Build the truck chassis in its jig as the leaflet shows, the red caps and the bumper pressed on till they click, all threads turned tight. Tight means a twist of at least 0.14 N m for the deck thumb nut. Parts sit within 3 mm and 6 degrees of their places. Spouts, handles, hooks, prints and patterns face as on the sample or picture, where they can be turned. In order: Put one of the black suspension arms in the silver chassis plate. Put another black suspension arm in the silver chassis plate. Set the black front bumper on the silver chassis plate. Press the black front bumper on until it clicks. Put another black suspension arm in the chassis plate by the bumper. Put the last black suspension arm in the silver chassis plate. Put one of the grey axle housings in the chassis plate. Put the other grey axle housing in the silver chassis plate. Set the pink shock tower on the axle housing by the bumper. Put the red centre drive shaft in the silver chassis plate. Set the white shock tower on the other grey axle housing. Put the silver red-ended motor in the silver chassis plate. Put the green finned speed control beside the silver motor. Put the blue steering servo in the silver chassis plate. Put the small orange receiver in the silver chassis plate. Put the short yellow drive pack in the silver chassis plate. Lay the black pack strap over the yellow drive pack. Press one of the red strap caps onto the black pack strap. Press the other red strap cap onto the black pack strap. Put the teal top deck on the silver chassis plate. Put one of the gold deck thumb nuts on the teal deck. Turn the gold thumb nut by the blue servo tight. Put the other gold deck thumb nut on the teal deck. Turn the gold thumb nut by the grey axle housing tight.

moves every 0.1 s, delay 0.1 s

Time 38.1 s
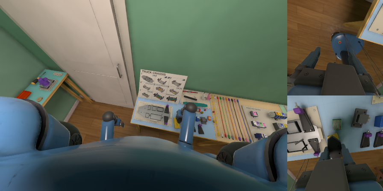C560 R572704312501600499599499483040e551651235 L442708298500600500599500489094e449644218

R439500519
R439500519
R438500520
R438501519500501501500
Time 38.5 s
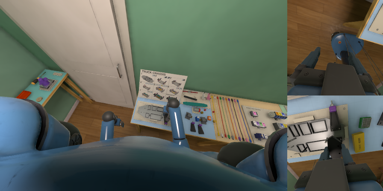C560 R545704320501600500598499482040e553651241 L442708298500600500599500489094e448644218

R439501519
R439500520
R439500519
R439501519500501501500
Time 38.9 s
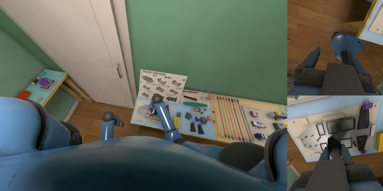C560 R519705329501600500598499481040e548650254 L442708298500600500599500489094e449644218

R442506518
R446514517
R457523513
R469528509
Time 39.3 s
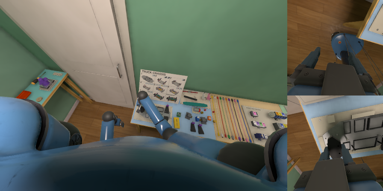C560 R494708336501600500598499481040e536645269 L442708298500600500599500489094e449644218

R483522505
R493513502
R497507501
R499503500
